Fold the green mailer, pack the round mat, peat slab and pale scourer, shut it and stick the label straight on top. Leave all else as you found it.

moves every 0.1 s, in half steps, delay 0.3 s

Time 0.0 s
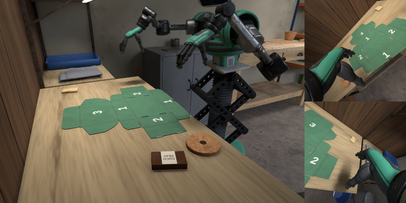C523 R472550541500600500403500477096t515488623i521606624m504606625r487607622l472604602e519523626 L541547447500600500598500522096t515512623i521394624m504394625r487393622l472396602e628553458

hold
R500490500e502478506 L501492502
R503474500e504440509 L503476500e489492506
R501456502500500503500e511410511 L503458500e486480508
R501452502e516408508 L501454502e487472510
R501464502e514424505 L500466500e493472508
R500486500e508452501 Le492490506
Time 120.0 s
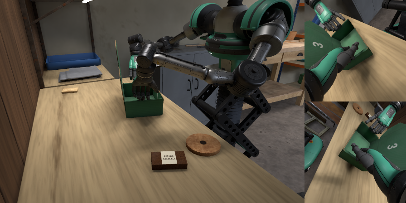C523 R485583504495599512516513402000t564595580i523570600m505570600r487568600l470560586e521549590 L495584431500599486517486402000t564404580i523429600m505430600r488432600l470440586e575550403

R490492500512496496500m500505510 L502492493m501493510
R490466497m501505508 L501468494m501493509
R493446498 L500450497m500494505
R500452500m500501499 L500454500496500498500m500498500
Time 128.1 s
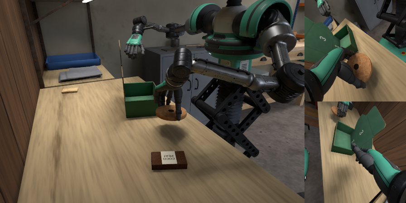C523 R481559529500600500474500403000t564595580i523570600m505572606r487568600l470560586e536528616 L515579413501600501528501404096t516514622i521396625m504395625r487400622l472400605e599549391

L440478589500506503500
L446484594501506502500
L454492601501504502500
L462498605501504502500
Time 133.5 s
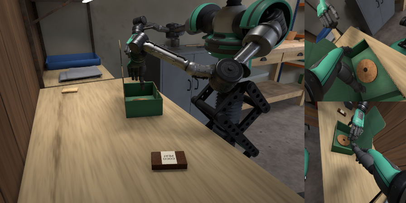C523 R481559529500600500474500403000t564595580i523570600m505572606r487568600l470560586e536528616 L487574464500600500520500402096t515524616i521382617m504382618r487381614l473388597e563550415

L555490407500458500500
L552490410499458498500
L552490410500460497500e591482448
L549492407500460497500e590476454
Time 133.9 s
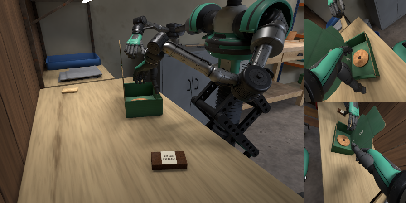C523 R481559529500600500474500403000t564595580i523570600m505572606r487568600l470560586e536528616 L498572445499600500547500412096t515525615i521382616m504381618r487381613l473388596e579553403

L543496404500460500500
L533500404500458500500
L523506402499458498500
L512510397499458498500
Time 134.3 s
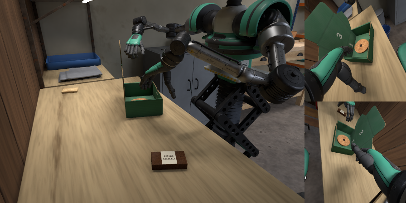C523 R481559529500600500474500403000t564595580i523570600m505572606r487568600l470560586e536528616 L507570429500600500567500426096t515525615i521382616m504381618r487380613l473388596e598550392

L503514395500458500500
L498518396500460500500
L495518395500460500500l499497497
L495518395499458498500
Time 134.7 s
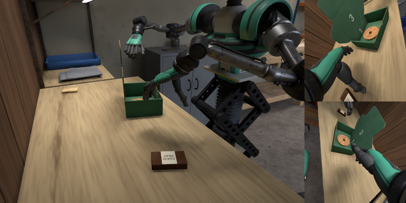C523 R481559529500600500474500403000t564595580i523570600m505572606r487568600l470560586e536528616 L512571406500600500588500452096t515525615i521382616m504381618r487380613l473388596e612545388

L495518395499458498500
L497518394498458501500
L497518394498458501500
L497514417498468501500
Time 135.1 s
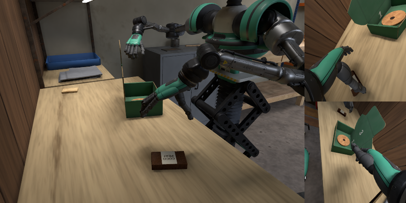C523 R481559529500600500474500403000t564595580i523570600m505572606r487568600l470560586e536528616 L512575385500600500598500479096t515525615i521382616m504381618r487380613l473388596e616543387

L498506458499484498500
hold
hold
L500500503498500501500
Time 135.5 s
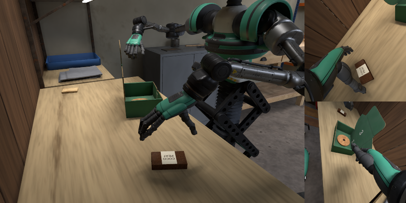C523 R481559529500600500474500403000t564595580i523570600m505572606r487568600l470560586e536528616 L511578368500600500600500502096t515525615i521382616m504381618r487380613l473387596e616543386

L500500500
L502520496t500497502i500504502m500503502r500503503l499500500
L504556492501500502500i500501501m500501501r500504503
L504578492501498502500t501492504i500504502m500503501
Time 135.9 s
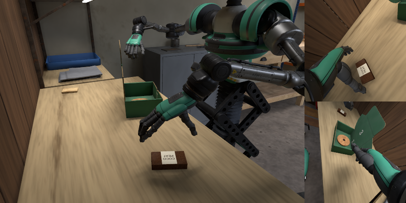C523 R481559529500600500474500403000t564595580i523570600m505572606r487568600l470560586e536528616 L511579367500600500600500504096t515525615i521382616m504381618r487380613l473387596e616543386

L504570495t500499501i500502501m500502501
L500550497t500497502
L500538500t500492503i500504502m500503501
L500526500t500501499i500500501m500500501
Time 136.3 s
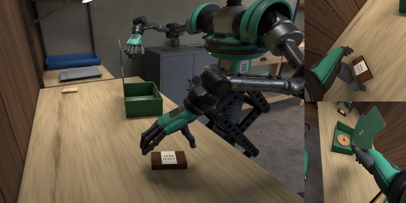C523 R481559529500600500474500403000t564595580i523570600m505572606r487568600l470560586e536528616 L512589365499600500600501505096t515520618i521385618m504384619r487384616l472389598e616545388

L500518500t500498500i499500500m500501500
L500510500t500506498i500498500m500499500
Li500499500
Li500499500
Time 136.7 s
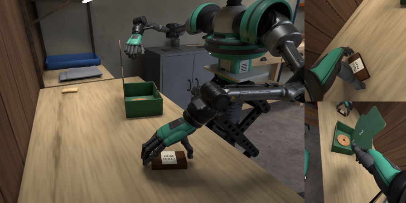C523 R481559529500600500474500403000t564595580i523570600m505572606r487568600l470560586e536528616 L512596365499600500600501505096t515517619i521386620m504385621r487384616l472389598e616548389

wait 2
Lt500493504i500508505m500506504r500504503l500510507
Lt500488506i500513506m500511505r500510506l500514509
Lt500486505i500514505m500513504r500511505l500513507
Lt500487503i500512503m500512502r500512502l500504502
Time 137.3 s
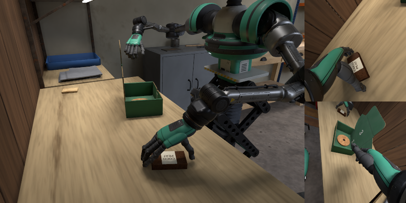C523 R481559529500600500474500403000t564595580i523570600m505572606r487568600l470560586e536528616 L512597365499600500600501505096t515521618i521385619m504385620r487384616l472389598e616549390

Lt500502499i500497499m500511500r500511500l500501501
Lt500495502i500506502m500500501r500507500l500499500
Lt500484504i500510503m500500501r500502501
Lt500473505i500515503m500501501r501502501
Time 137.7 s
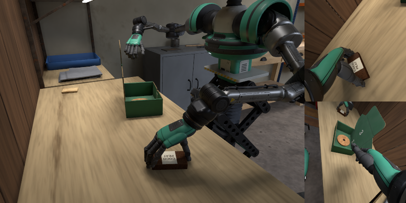C523 R481559529500600500474500403000t564595580i523570600m505572606r487568600l470560586e536528616 L512597365499600500600501505096t515511623i521397625m504398625r487397622l472404606e616549390

Li500512502m500505500r501502501
L500502500t500474505i499514502m500506500r500502500l500501500
L500498500t499476504m500507500
L500492500t499477504
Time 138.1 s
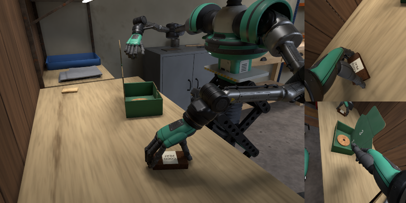C523 R481559529500600500474500403000t564595580i523570600m505572606r487568600l470560586e536528616 L512597365500600500600500505096t515513623i521398625m504398626r487399621l472403606e616549389

L500478500i500514502r501504501
L500464500
L496454521500510500500
L488454557500524500500
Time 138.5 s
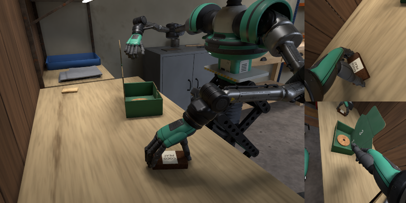C523 R481559529500600500474500403000t564595580i523570600m505572606r487568600l470560586e536528616 L512597365500600500600500505096t515511623i521399625m504399626r487398621l472404606e616548389

L481458587500536500500
L480460599500542500500
L480458599500542500500
L479458597500542500500
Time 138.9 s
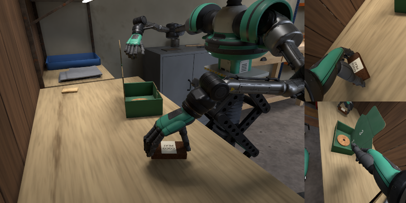C523 R481559529500600500474500403000t564595580i523570600m505572606r487568600l470560586e536528616 L511589370499600500600501498096t515511623i521399625m504399626r487399621l472404606e616546388

L479460597500542500500
L479460597502542499500
L479460597502542499500
L477464598501542502500
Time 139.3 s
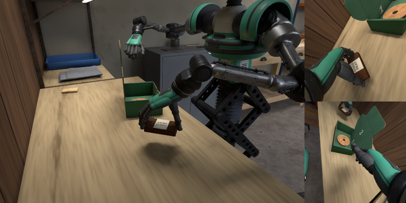C523 R481559529500600500474500403000t564595580i523570600m505572606r487568600l470560586e536528616 L506581389499600499595500470096t515511623i521399625m504399626r488399621l472404606e611547389

L477470598501542502500
L475478599500542500500
L475486599502540499500
L475494602502540499500
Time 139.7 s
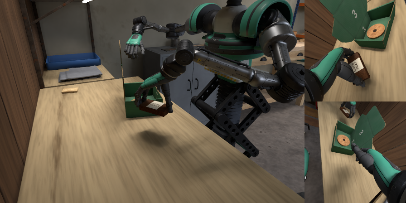C523 R481559529500600500474500403000t564595580i523570600m505572606r487568600l470560586e536528616 L502573409499600500583500444096t515511623i521399625m504399626r488399621l472404606e600549391

L473500603500542500500
L471502603500542500500
L471504603501542502500
L471504603501540502500
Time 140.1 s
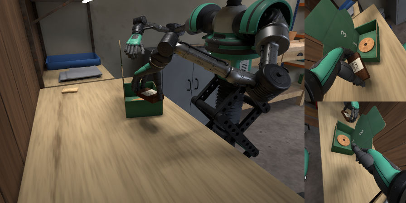C523 R481559529500600500474500403000t564595580i523570600m505572606r487568600l470560586e536528616 L497570429500600500563500423096t515511623i521399625m504399626r488399621l472404606e587551396

L473504603501540502500
L472502602500540500500
L478502583500532500500
L488500544500518500500
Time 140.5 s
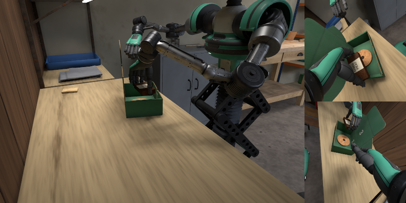C523 R481559529500600500474500403000t564595580i523570600m505572606r487568600l470560586e536528616 L491571450500600500538500408096t515511623i521399625m504399626r488399621l472404606e573551406

hold
hold
hold
hold
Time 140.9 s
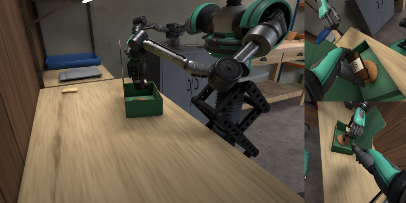C523 R481559529500600500474500403000t564595580i523570600m505572606r487568600l470560586e536528616 L486572466500600500517500401096t515511623i521399625m504399626r488399621l472404606e562549416

Lt498478504m501507500r500503501
L497522502
L495562504
L495588504
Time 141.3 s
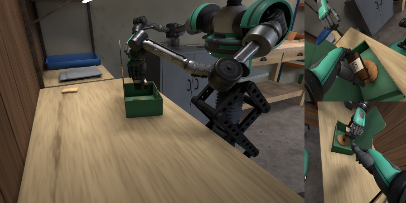C523 R481559529500600500474500403000t564595580i523570600m505572606r487568600l470560586e536528616 L487572465500600500517500401096t515511623i521399625m504399626r488399621l472404606e562549416

L498582501t500477504i500513502r500502500
L500560500
L500542500
L500528500
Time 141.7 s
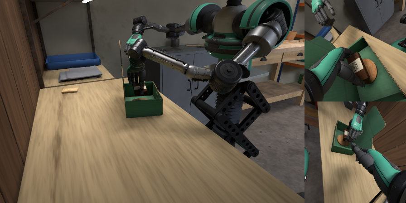C523 R481559529500600500474500403000t564595580i523570600m505572606r487568600l470560586e536528616 L486582466500600500517500401096t514512623i521399625m505399625r487398622l472404606e564552417

L500518500
L500510500t501478504m499507500r500504501
hold
hold
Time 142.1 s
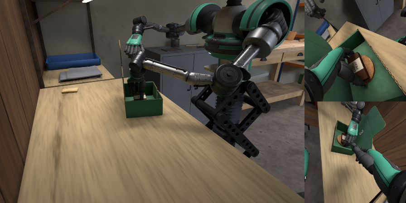C523 R481559529500600500474500403000t564595580i523570600m505572606r487568600l470560586e536528616 L486592466500600500517500401096t514511623i521399625m505399625r487398621l472404606e565555418

hold
Lt500489503i500506502m500503501r500501500
Lt499500500i501500500m501500500r501500500
Lt500501500i500499500m500499500r500499500l500499500
Lt500501499i500499500m500498500r500498500
